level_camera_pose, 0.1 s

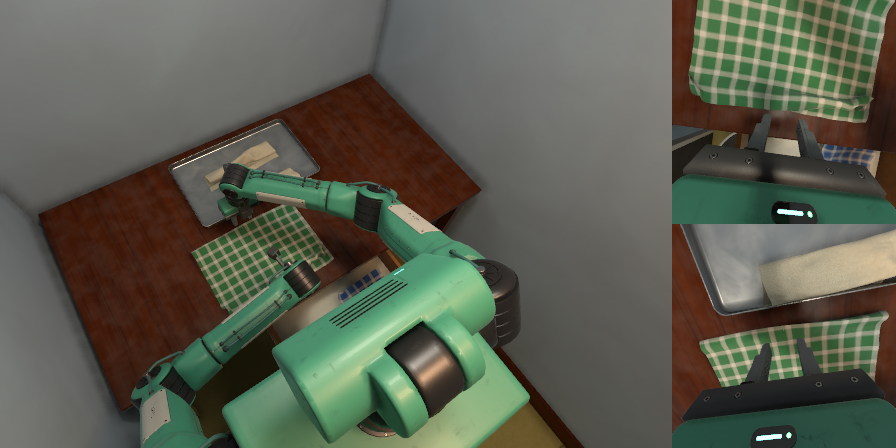R -187 1121 636, -4 100 4, 83 1 56, 38. L -38 1121 428, -18 94 29, 83 -1 55, 38. Base. Camera 1996, 8 87 49, 100 -9 0
R453780409496600504583501556038 L491780357482594529583499555038 B500500500

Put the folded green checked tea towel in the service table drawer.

R453781409 L490780357
